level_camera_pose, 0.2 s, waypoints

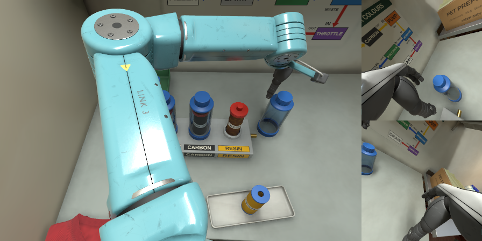R 513 413 138, 0 100 0, 53 0 85, 96, tips 15 -12 123, 21 106 124, 4 106 125. L 246 425 417, 1 100 1, -53 1 -85, 67, tips 15 -6 124, 21 -88 125, 4 -88 125. Base. Camera 671, -2 82 58, 100 2 0
R628603284500600500553500585096t500500500i500500500m500500500 L562606354501600501447501415067t500500500i500500500m500500500 B500500500

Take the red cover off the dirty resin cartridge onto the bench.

L550607351500600500446500416070t500501500i500499500m500499500
